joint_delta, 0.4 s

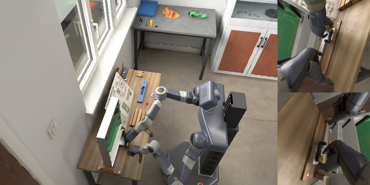R joints -1 85 -90 73 45 -56 8, 590 129 65, 52 -23 -82, 40 92 -1, 21, tips 15 22 125, 15 72 125, 7 43 74, -10 40 66, -21 40 59. L joints 62 57 -61 114 44 -88 -10, 502 288 96, 21 35 -91, -86 51 0, 71, tips 15 12 123, 15 -104 124, 6 -44 74, -10 -40 66, -21 -39 60. Torso joints 358. Base. Camera 309 996 1617, 14 -65 -74, -98 -20 -1

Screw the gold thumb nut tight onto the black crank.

R521513512588488441542504t500497500i500503500m500500500r500500500l500499501 L500500500500500500500499t500500500i500498499m500500500r500500500l500500500 B500500500
